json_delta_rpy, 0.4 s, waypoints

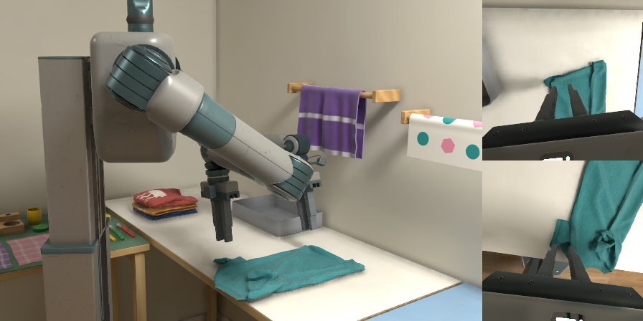R 262 169 92, 9 -13 -99, 56 -81 16, 29. L 536 264 88, 15 -25 -96, 47 -83 29, 28. Base. Camera 193 -1339 631, 8 98 -20, 100 -8 1

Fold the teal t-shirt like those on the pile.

{"right": {"position": {"x": -8.0, "y": 16.3, "z": -0.2}, "rotation": {"roll": 2.4, "pitch": 1.9, "yaw": -4.8}}, "left": {"position": {"x": -17.5, "y": 21.0, "z": 0.6}, "rotation": {"roll": 3.8, "pitch": 2.5, "yaw": 0.2}}}
